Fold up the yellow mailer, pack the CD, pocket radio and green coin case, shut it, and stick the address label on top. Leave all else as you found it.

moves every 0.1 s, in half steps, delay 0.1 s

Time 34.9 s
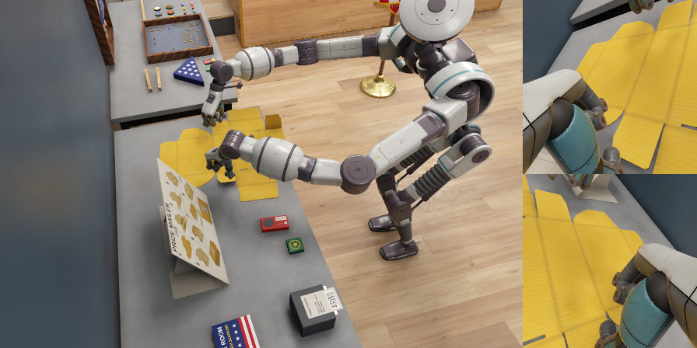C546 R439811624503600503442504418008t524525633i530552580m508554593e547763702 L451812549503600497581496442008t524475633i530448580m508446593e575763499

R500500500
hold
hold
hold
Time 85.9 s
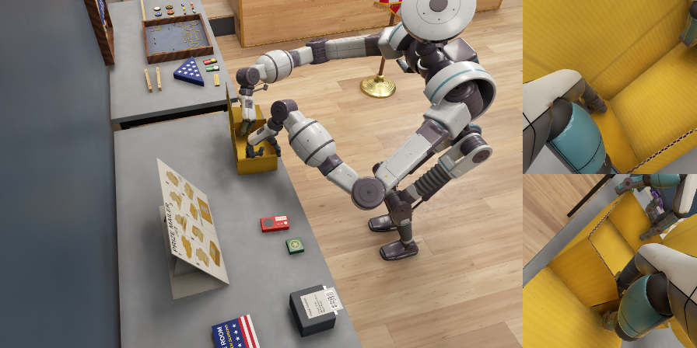C546 R471820623469595492520498402000t518546652i530563653m506564653e563776725 L494809569513599490598488512078t525511651i522379655m508445593e588788499

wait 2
Li492505500
Lt499498500i492506500
Lm500499499
Li492505499
hold
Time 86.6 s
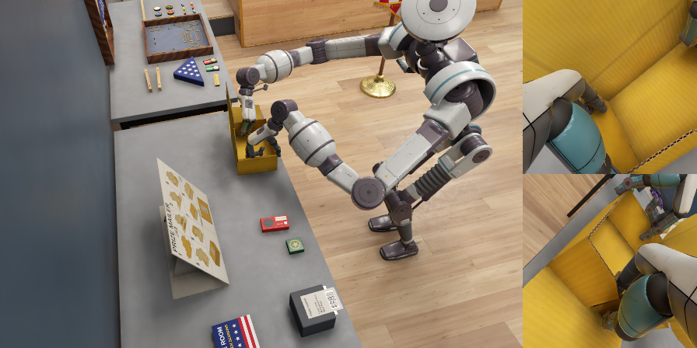C546 R471820623469595492520498402000t518546652i530563653m506564653e563776725 L494809569513599490598488512077t525510651i522379655m508446593e588788499

Li492506500
Li492508501
hold
Li492506500
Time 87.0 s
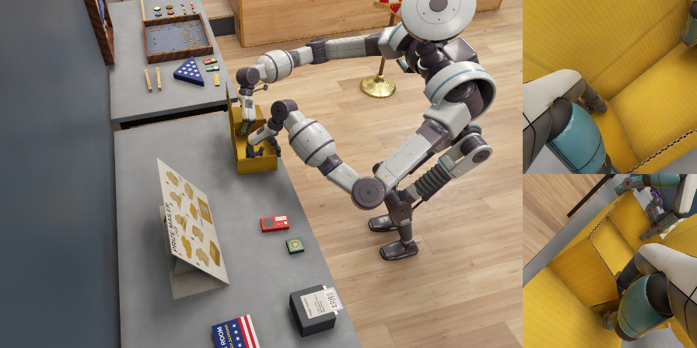C546 R471820623469595492520498402000t518546652i530563653m506564653e563776725 L494809569513599490598488513077t525510651i522380655m508445593e588788499

Li492505499
Li492504499m500500501
Li492504499
Lt499498501
Li492505500
Li492506500
Lt499498500i492505500m500501500
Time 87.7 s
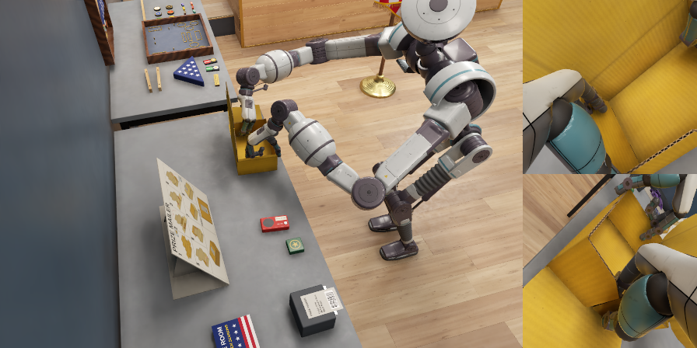C546 R471820623469595492520498402000t518546652i530563653m506564653e563776725 L494809569513599490598488513078t524510651i522379655m508445593e588788499

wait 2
Li492504499
hold
Li492503499m500499500
Li492504499
Li492505500
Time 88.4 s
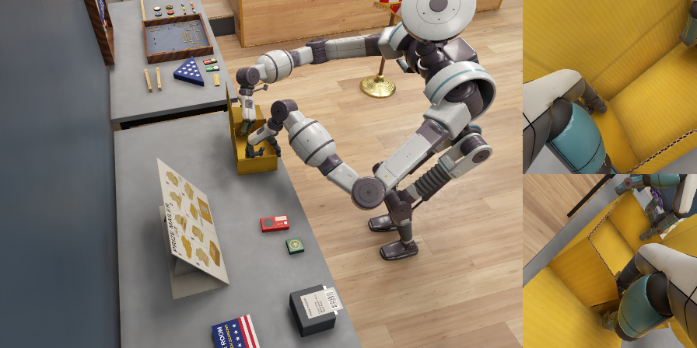C546 R471820623469595492520498402000t518546652i530563653m506564653e563776725 L494809569513599490598488513078t524510651i522379655m508446593e588788499

hold
Lm500500499
hold
Li492504499
hold
Li492503499
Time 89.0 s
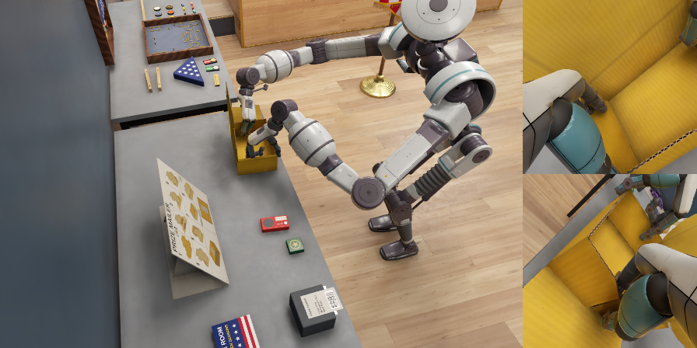C546 R471820623469595492520498402000t518546652i530563653m506564653e563776725 L494809569513599490598488513078t524510651i522379655m508445592e588788499

Li492504500
Li492505500m500500501
Li492504499
hold
Li492503499
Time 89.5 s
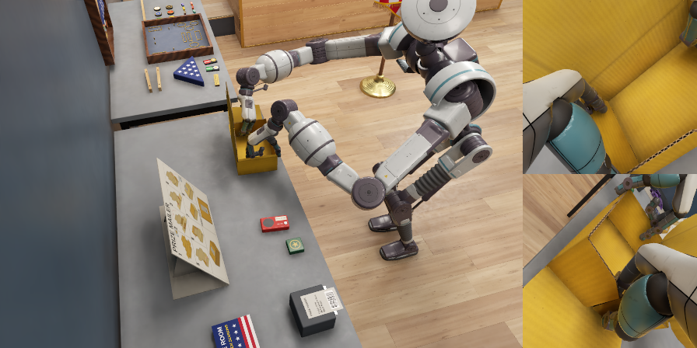C546 R471820623469595492520498402000t518546652i530563653m506564653e563776725 L494809569513599490598488513078t524510651i522379655m508446593e588788499

hold
Li492504500
Li493506500
Li492505500
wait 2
Lt498498500
Li492504499
Li492503499
hold
Li492503499
L494508485495490495500m501501500e494490499
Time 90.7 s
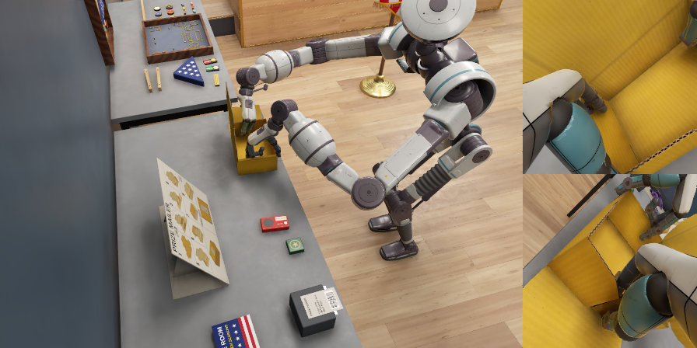C546 R471820623469595492520498402000t518546652i530563653m506564653e563776725 L494809569513599490598488513077t524510651i522379655m508446593e588788499

L490514503487492488500
L487520520481494479500i492505500
L488532529473498462500m500500499
L491540525468502451500t502499501i497505501m499499500
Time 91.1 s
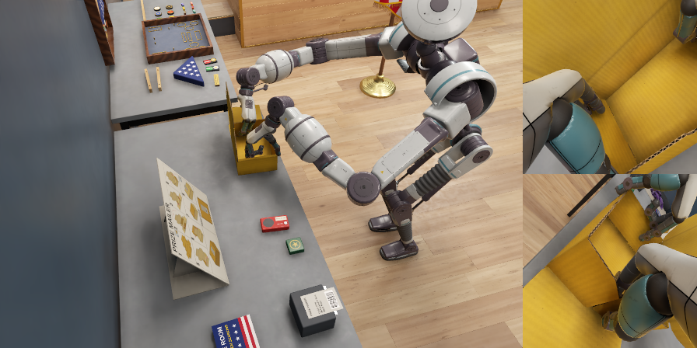C546 R471820623468595492520499402000t518546652i530563653m506563653e563776725 L494810571521596482597481514077t521510651i518380655m509446593e584786503

R497550506 L493530509473502462500
R497550508 L497516494480502481500i498501500
R497550510 L496508481485502494500t503497501i498500499
R494550511 L497508475486502496500i499499499
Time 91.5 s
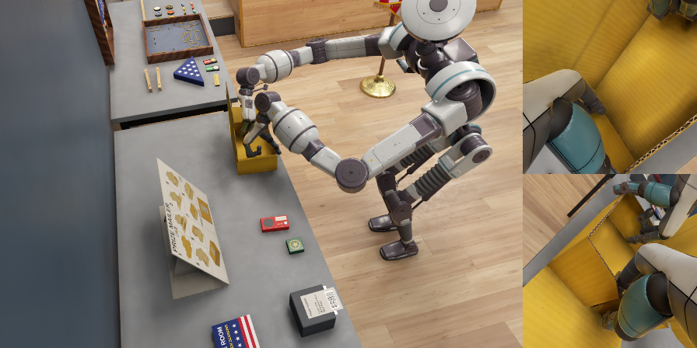C546 R471820624469595492520498402000t518546652i530563653m506564653e563776725 L495813573539586467592464515077t523511651i519381655m508446593e575781514

R494550513 L498510473488500498500i499498499
R496550516 L496510471i498500500
L496508469494498501500t499499500i497501500
L497508465496496501500
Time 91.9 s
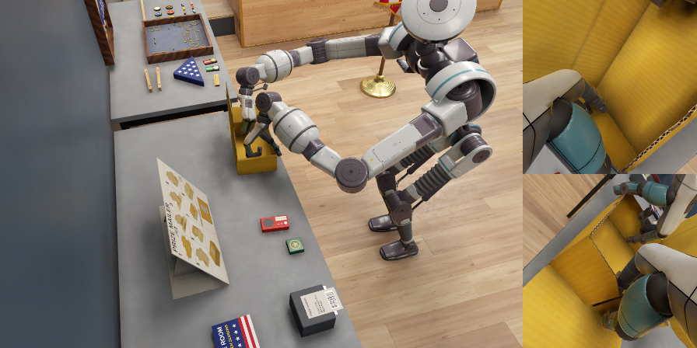C546 R471820624469595491521497402000t518547652i530564654m506565654e563776725 L495813570538584461592464514077t525510652i523380655m508445593e574779513

L499508464496494501500i494500499
L499508464496492503500i493500499
L496508469i493500499
L496506471496488503500t497503501i490501499
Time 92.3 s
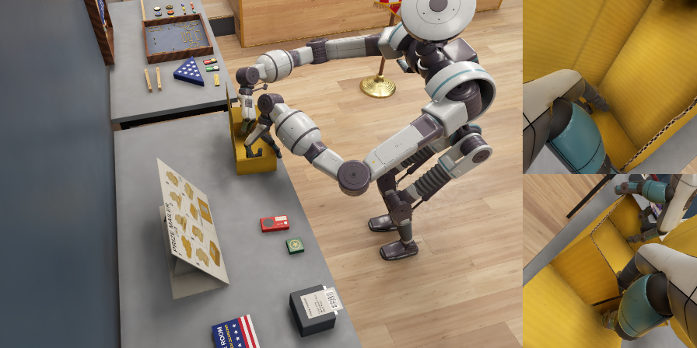C546 R471820624469595491521497402000t518547652i530565654m505566654e563776725 L495813568535585461594467511077t525509652i527379655m508445594e576780510

L493496475508484517500t497504500e520506470
L493486479522480533500t498503500i489501499m501501499e539520451
L493480475539478542500t499499500e561538436
L496484473545478538500i491502499e573548435
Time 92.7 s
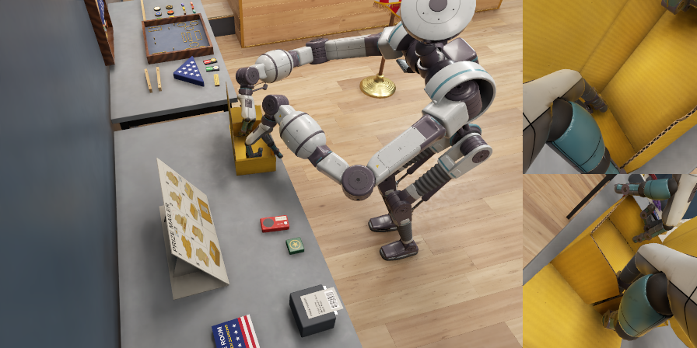C546 R471820624469595490521497402000t518548652i530565654m505566654e563776725 L494811568524593471597478511083t521515651i522378655m508445594e580781505

L496492471533480525500m501501499
Li493500498
R494550513 L492504487502488502500i493499498
L494504487i492499498
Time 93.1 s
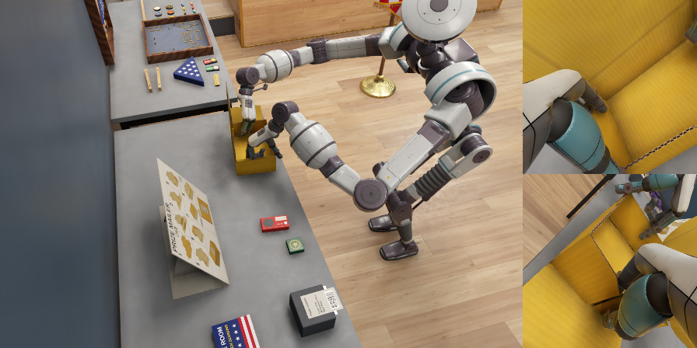C546 R471820624469595491521497402000t518548652i530565654m505565654e563776725 L494809567512599491598489513081t521514652i522380655m509446592e589787497

hold
L494504487498492502500
L494504487t501501500i493500499
Li493501499m500499500
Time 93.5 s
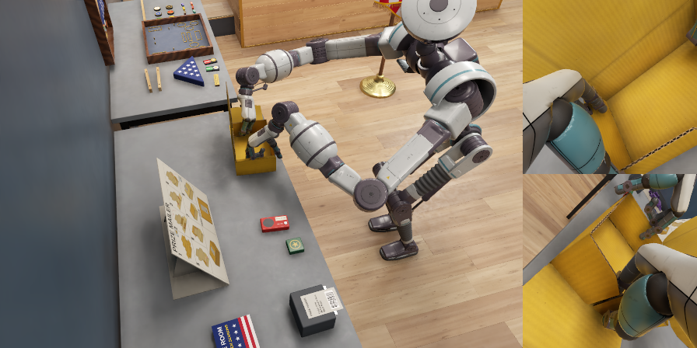C546 R471820624469595491521497402000t518548652i530565654m505566654e563776725 L494809567512599492598489514081t521514652i522379655m509446592e590788497

hold
hold
Li493502499m500500501
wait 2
Li493503500
Li493504500
hold
Li493505500m500499501
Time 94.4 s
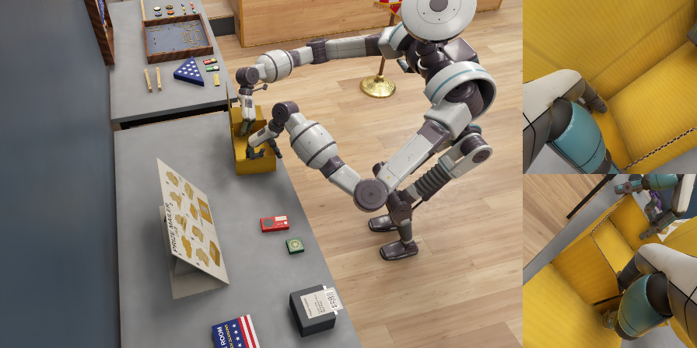C546 R471820624469595491521497402000t518548652i530565654m505566654e563776725 L494809567512599492598489514081t522514652i522381655m509446593e590788497

hold
Li493504500
hold
Li493503499
Li493502499
Li493501499m499500500
Li493502499m499500499
Li493501499
hold
Li493502499
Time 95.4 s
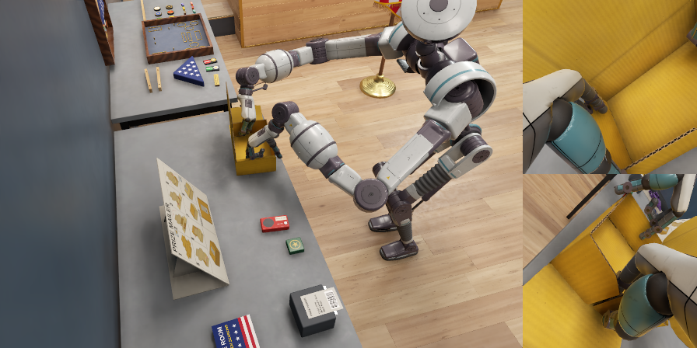C546 R471820624469595491521497402000t518548652i530565654m505566654e563776725 L494809567512599492598489514081t522514652i522380655m508446593e590788497

Li493501499m500501500
Li493502499
Lm501501500
hold
Li493501499
hold
Li493502499
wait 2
Li493503500
Lm500499500
Li493504500
hold
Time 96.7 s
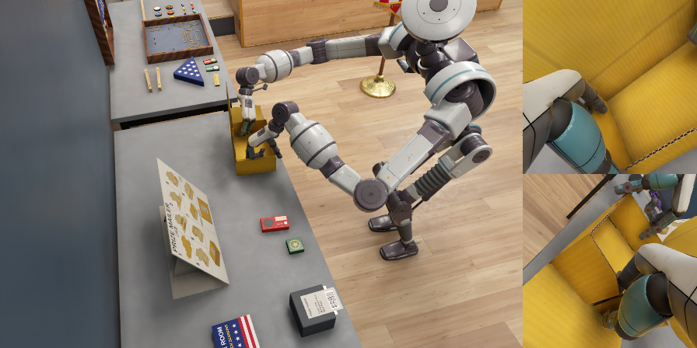C546 R471820624469595491521497402000t518548652i530565654m505566654e563776725 L494809567512599492598489514081t522514652i522381655m509445593e590788497

Li493503499m499500500
hold
Li493502499
Li494504500
hold
Li493504500
Li493503499m501500500
Li493502499
hold
Li494504500
hold
Li493503500
hold
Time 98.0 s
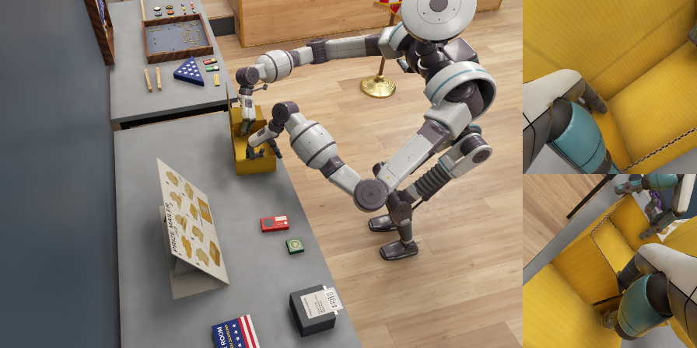C546 R471820624469595491521497402000t518548652i530565654m505566654e563776725 L494809567512599492598489514081t522514652i522381655m509445593e590788497

Li493501499
Lm499501500
Li493500498
Li493499498
hold
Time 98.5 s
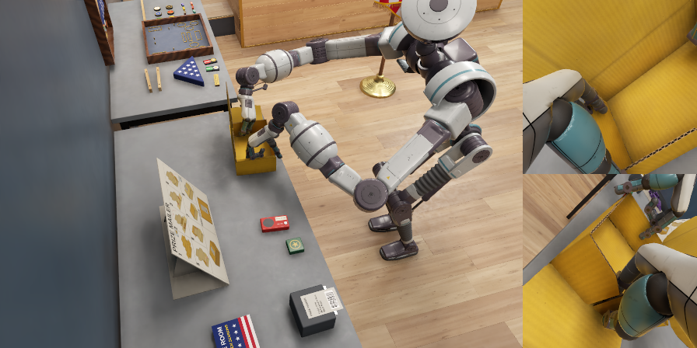C546 R471820624469595491521497402000t518548652i530565654m505566654e563776725 L494809567512599492598489514081t522514652i522381655m508446593e590788497

Li493502500
Li493503500
Li493501499m501500500
Li493500498m501499500
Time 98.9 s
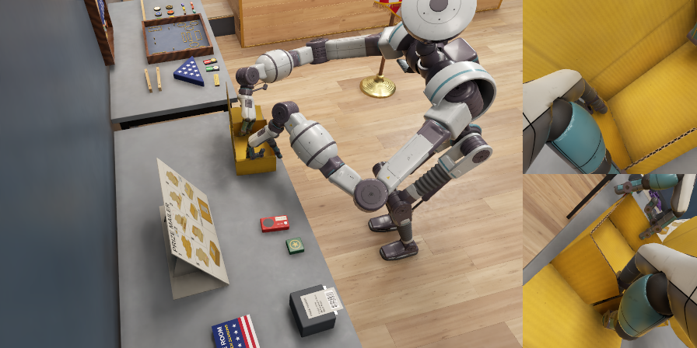C546 R471820624469595491521497402000t518548652i530565654m505566654e563776725 L494809567512599492598489514080t522514652i522381656m508446593e590788497

Li493499498
Li493501499
Li493503500
hold
Li493502499
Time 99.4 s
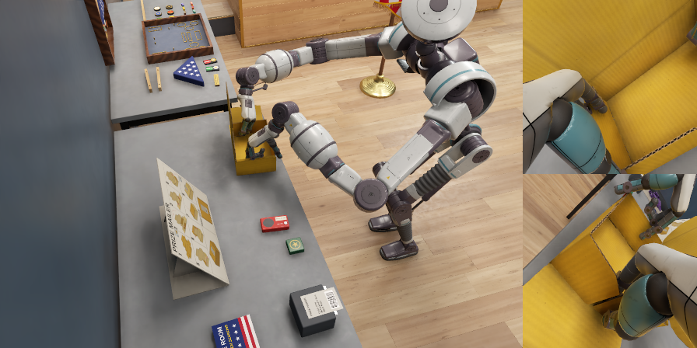C546 R471820624469595491521497402000t518548652i530565654m505566654e563776725 L494809567512599492598489514081t522514652i522380655m509445593e590788497

Li493500499m499500500
hold
Li493501499
Li493500498
hold
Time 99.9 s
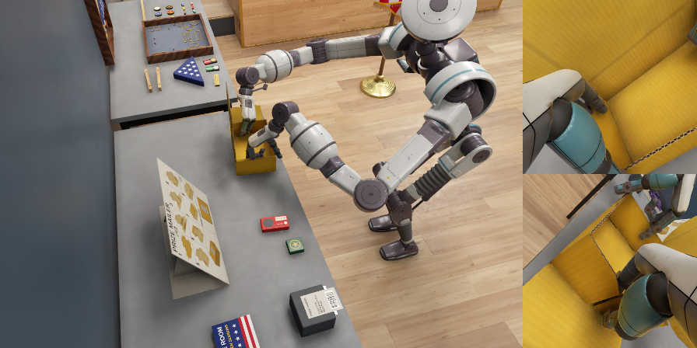C546 R471820624469595491521497402000t518548652i530565654m505566654e563776725 L494809567512599492598489514081t522514652i522380655m508445593e590788497

Li493501499
Li493503500
Li494504500
Li493503500m501500501
Li493502499
Li493501499
Li493500499
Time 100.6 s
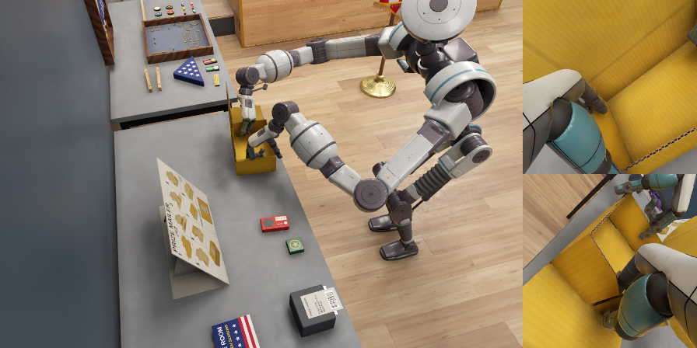C546 R471820624469595491521497402000t518548652i530565654m505566654e563776725 L494809567512599492598489514081t522514652i522381655m509446594e590788497

Li493502499m500501500
Li493501499
Li493500499
Li493501499m499500499
Li493500499
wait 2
Li493499498
Lm500499500
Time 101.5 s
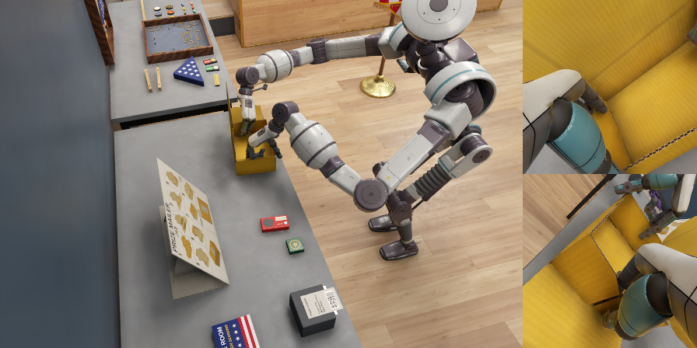C546 R471820624469595491521497402000t518548652i530565654m505566654e563776725 L494809567512599492598489514081t522514652i522381655m508446593e590788497

Li493498498
Li493501499
Li493502500
Li493503500m501500500
Li493501499
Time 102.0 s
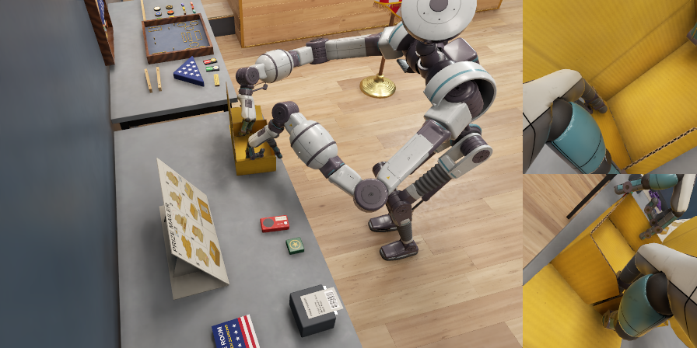C546 R471820624469595491521497402000t518548652i530565654m505566654e563776725 L494809567512599492598489514081t522514652i522380655m508445593e590788497

Li493499498
hold
Li493500499
Li493502500
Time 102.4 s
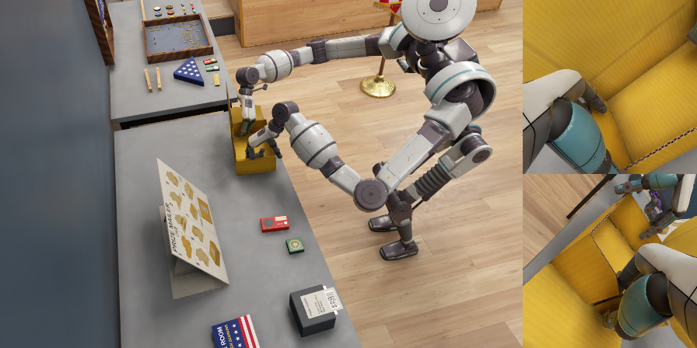C546 R471820624469595491521497402000t518548652i530565654m505566654e563776725 L494809567512599492598489514081t522514652i522380655m509445593e590788497

hold
Li493500498m499501500
Li493499498
Li493498498
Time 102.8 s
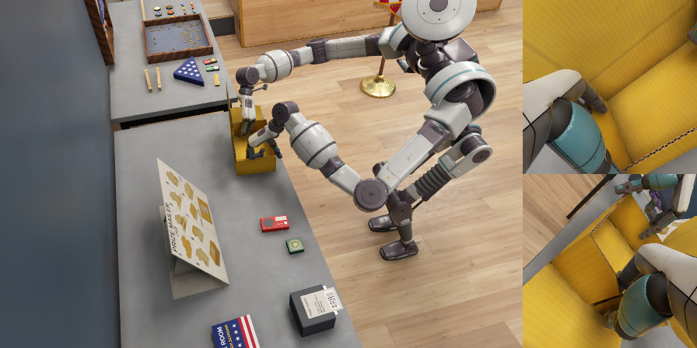C546 R471820624469595491521497402000t518548652i530565654m505566654e563776725 L494809567512599492598489514081t522514652i522380655m508446593e590788497

Li493500499
Li493501499
hold
Li493499499
hold
Li493500499
Li493499498
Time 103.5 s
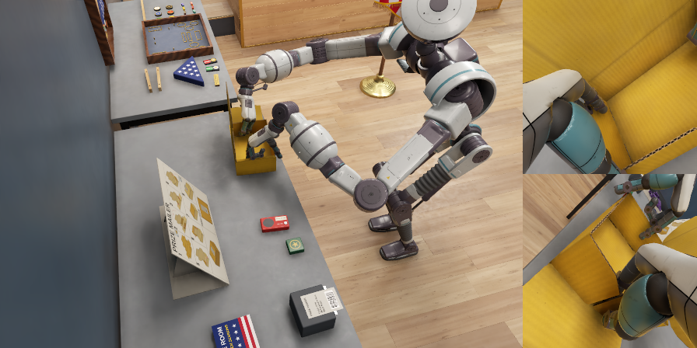C546 R471820624469595491521497402000t518548652i530565654m505566654e563776725 L494809567512599492598489514081t522514652i522380655m508446593e590788497

Lm501499500
hold
Li493501500
Li494503500
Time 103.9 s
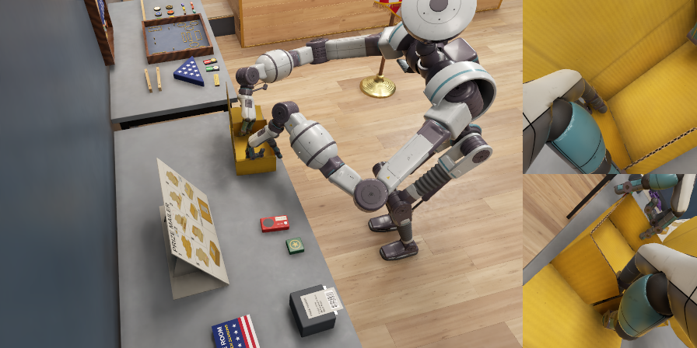C546 R471820624469595491521497402000t518548652i530565654m505566654e563776725 L494809567512599492598489514081t522514652i522380655m509445593e590788497

Li493500498
Li493498498
Lm499500500
Li494501500
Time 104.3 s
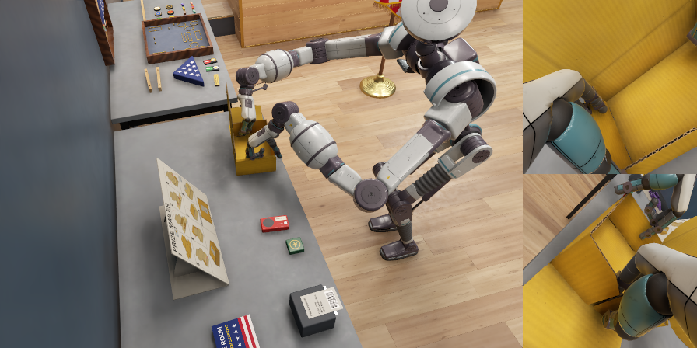C546 R471820624469595491521497402000t518548652i530565654m505566654e563776725 L494809567512599492598489514081t522514652i522380655m509445593e590788497

Li493500499
Li493499498m500501500
Li493498498
Li493498498
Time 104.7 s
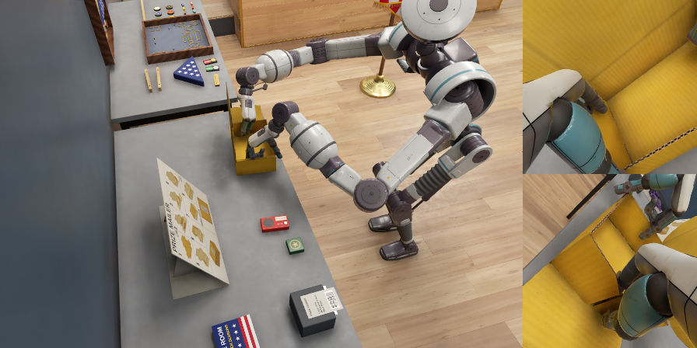C546 R471820624469595491521497402000t518548652i530565654m505566654e563776725 L494809567512599492598489514081t522514652i522380655m508446593e590788497

Li493499499
Li493500499
Li493499499
Li493498498
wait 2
Li493499499
Li493498498
Li493499499m500499500
Li493499498
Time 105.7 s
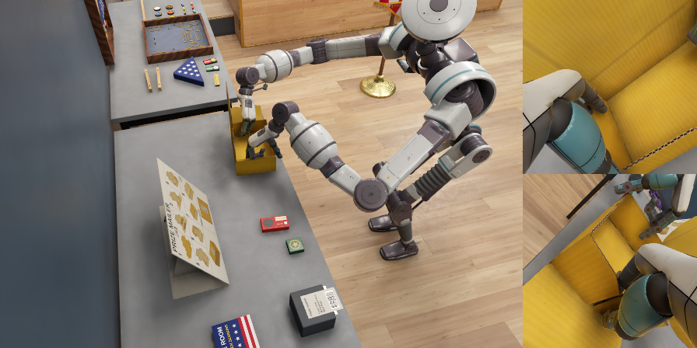C546 R471820624469595491521497402000t518548652i530565654m505566654e563776725 L494809567512599492598489514081t522514652i522380655m508446593e590788497

Li493500499
Li493498498
hold
Li493500499
Li493499499
Li493500499m501501500
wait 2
R494550511 L493504495496494499500
R495550507 L490506501496496499500m499500500
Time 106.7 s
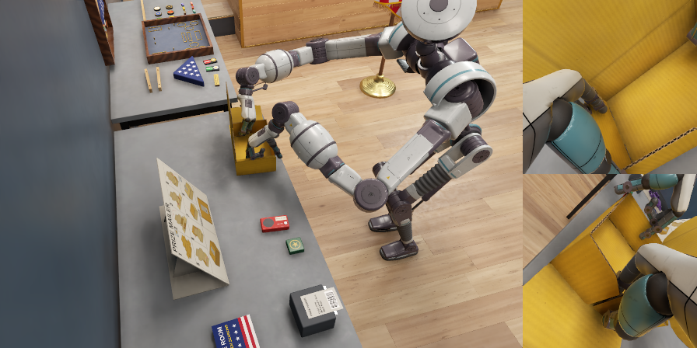C546 R471820624469595491521497402000t518548652i530565654m505566654e563776725 L494809567512599492598489514081t522514652i522380655m509446593e590788497

R495550505 L489506505496498499500
R496550503 L491506507
Li497499499m500499500
L492506499498498500500
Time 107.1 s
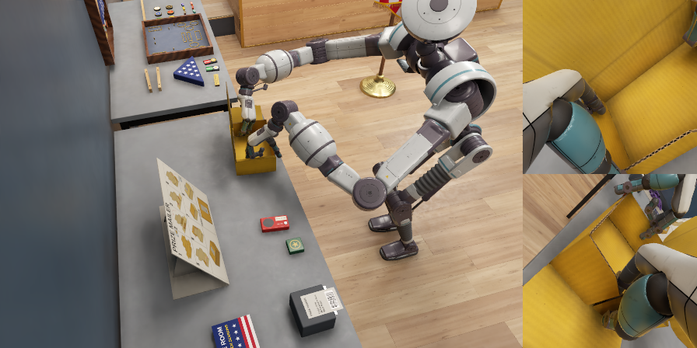C546 R471820624469595491520497402000t518547652i530564653m506565654e563776725 L494809569512599491598489513080t522514652i518381655m508446593e588788498

L493506491498498498500i499499500
L494506485496498497500t500499501i500498500
L494508481496498497500i501499500
L494508481497498496500t499498501i500498499
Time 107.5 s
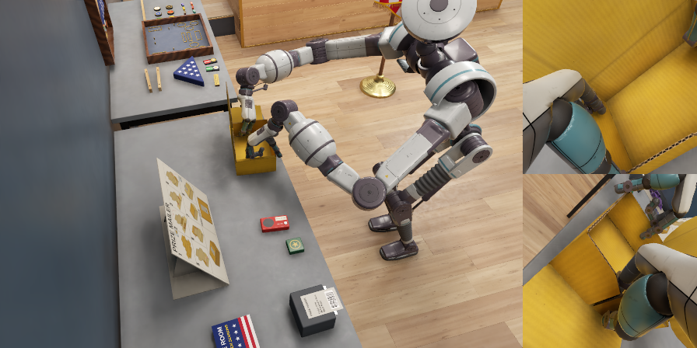C546 R471820624469595491520498402000t518547652i530564653m506565654e563776725 L494809568513599490598489514082t522515651i520381655m509445593e588787498

Li499497499m500501500
L494510487t498496501
Lt498497501i497499500
Li496499499
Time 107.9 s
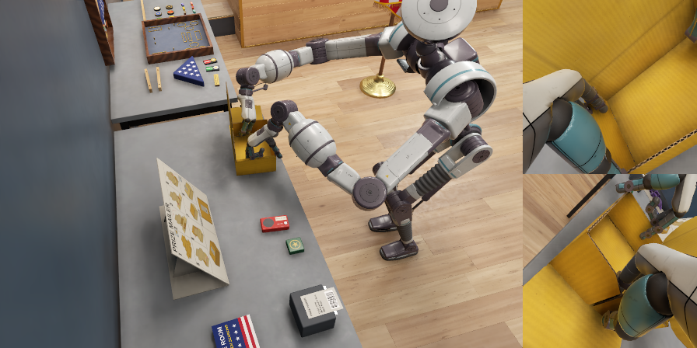C546 R471820624469595491520498402000t518547652i530564653m506565654e563776725 L494809567514598489598488513081t522514652i523380655m509446593e588787497

Li496498498
Li495497498
Li495499499
Li495502500
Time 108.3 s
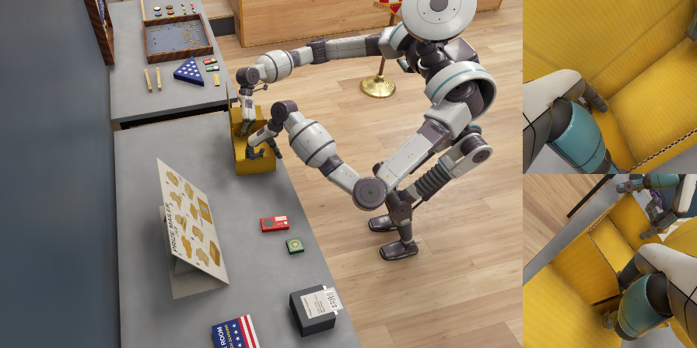C546 R471820624469595491520498402000t518547652i530564653m506565654e563776725 L494809567514598489598488513081t521514652i524379655m509446593e589787497

Li494502500
hold
L493510491
Li494500499
hold
hold
Lt500499500
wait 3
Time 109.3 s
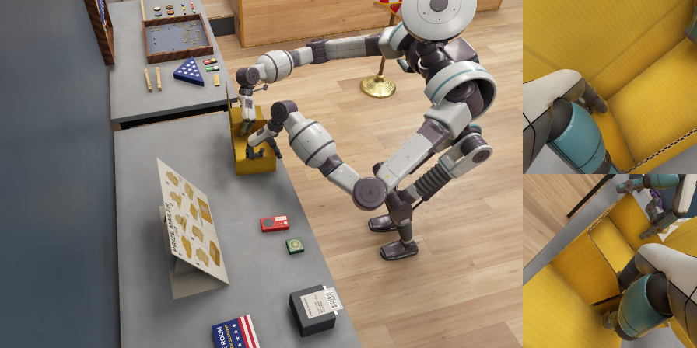C546 R471820624469595491520498402000t518547652i530564653m506565654e563776725 L494809567514598489598487512080t521513652i522380655m509446593e589787497

Li494501499
hold
hold
Lm500499500
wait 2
Lt501499500i494502500
hold
Lt501499500i494503500
Lt500498500
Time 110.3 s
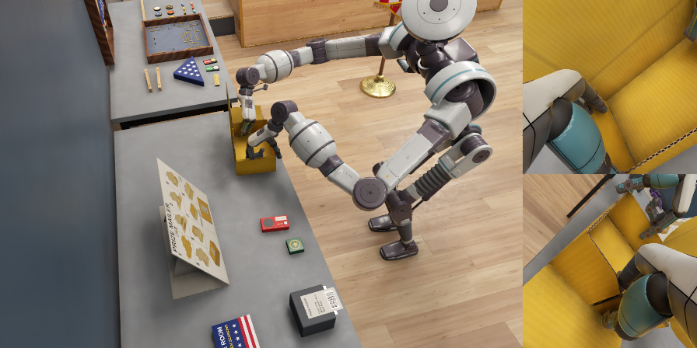C546 R471820624469595491520498402000t518547652i530564653m506565654e563776725 L494809567514598489598488512080t522513652i522380655m509445593e589787497

Lt500498500i494502499
Lt500497500i494501499
hold
Lt500498501
hold
Lm500501500
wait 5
Lt501497501i495502500
hold
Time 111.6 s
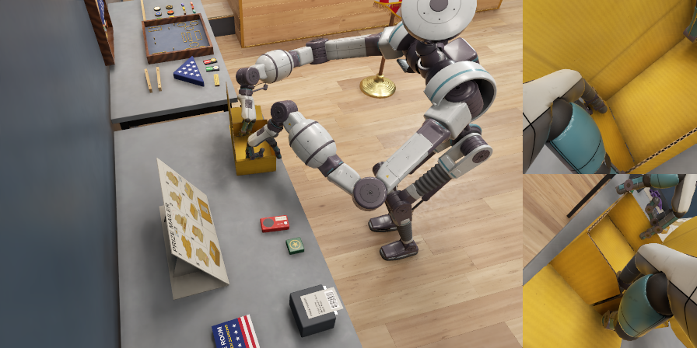C546 R471820624469595491520498402000t518547652i530564653m506565654e563776725 L494809567514598489598487512078t522511652i522380655m509446593e589787497

Lt500497500m500499500
Lt500497500i494501499
Lt500498500
Li494500499
hold
Lt500498500
hold
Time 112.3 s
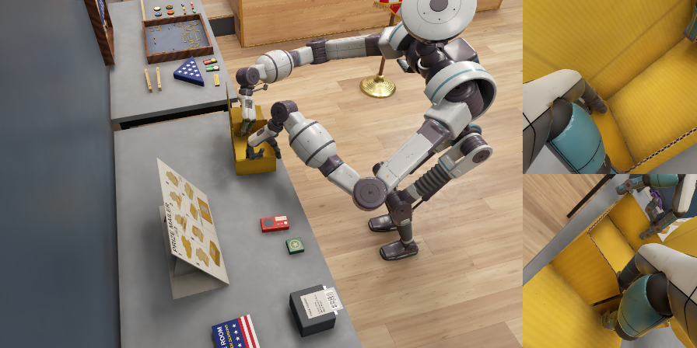C546 R471820624469595491520498402000t518547652i530564653m506565654e563776725 L494809567514598489599488512077t522509652i522380655m509445593e589787497

Lt500499500i495499498
hold
Lm499501501
hold
Li495501500
Li494502500
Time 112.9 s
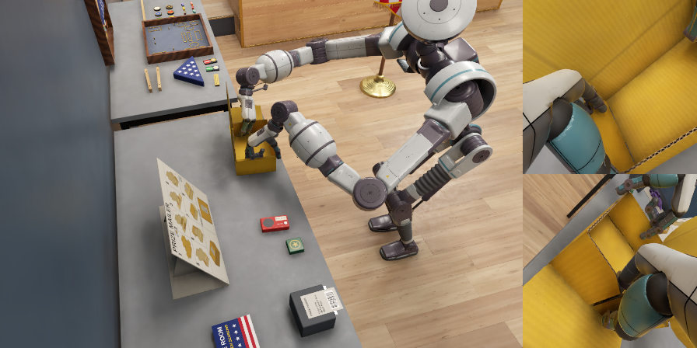C546 R471820624469595491520498402000t518547652i530564653m506565654e563776725 L494809567514598489598488512077t522509652i522379654m508446594e589787497

Li494503500m500500499
Li494504500
Li495504500m501499499
Lt499499500
Li495504500
hold
Li495505500
hold
L493508489498494498500
Li495506501
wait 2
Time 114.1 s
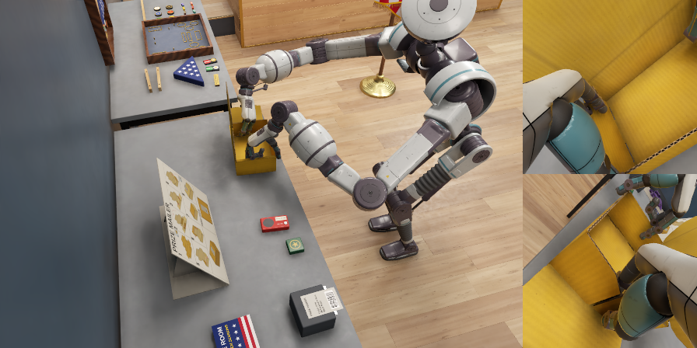C546 R471820624469595491520498402000t518547652i530564653m506565654e563776725 L494809567513599489599488512077t522510652i522380655m509445593e589787497

Lm500501501
Li495505500
Li495504500
hold
Lt500499500i495503500m500499499
Li495503499
L493514489499494490500t500499500i494502499
L495520489501494480500
